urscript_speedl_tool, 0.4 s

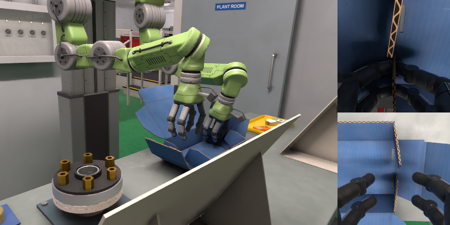R 65 268 753, -1 100 1, -64 0 -77, 50, tips 18 -33 147, 18 33 147, -18 33 147, -18 -33 147. L 184 358 951, -20 97 17, -64 0 -77, 0, tips 18 7 143, 18 -6 143, -18 -5 143, -18 8 144. Base. Camera 1269, 1 27 96, 100 -5 0

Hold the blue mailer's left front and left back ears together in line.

speedl(in_tool([-0.002, 0.001, 0.025, 0.00, 0.00, 0.00]), a=5) # right
rq_move(161) # right
set_thumb([0.000, 0.005, -0.003]) # right
set_index([0.000, -0.007, -0.003]) # right
set_middle([0.000, -0.007, -0.003]) # right
set_ring([0.000, 0.010, -0.003]) # right
speedl(in_tool([0.000, 0.000, 0.000, 0.00, 0.00, 0.00]), a=5) # left
rq_move(254) # left
set_thumb([0.000, 0.000, 0.000]) # left
set_index([0.000, 0.000, 0.000]) # left
set_middle([0.000, 0.000, 0.000]) # left
set_ring([0.000, 0.000, 0.000]) # left
set_base([0.000, 0.000, 0.000])
